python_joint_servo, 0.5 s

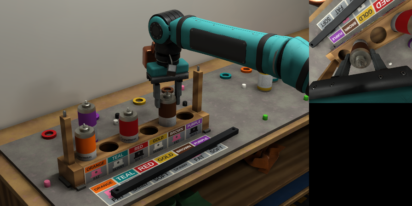R joints 13 3 89 0 89 25, 670 -140 139, 0 0 -100, 61 79 0, 50. Base. Camera 29 897 738, 49 -75 -44, -84 -55 -1
arm.servo_j([0.226, 0.046, 1.547, 0.000, 1.545, 0.429])
arm.gripper.move(0.050)
base.move(0.000, 0.000, 0.000)

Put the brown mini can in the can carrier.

arm.servo_j([0.227, 0.045, 1.562, -0.001, 1.529, 0.429])
arm.gripper.move(0.041)
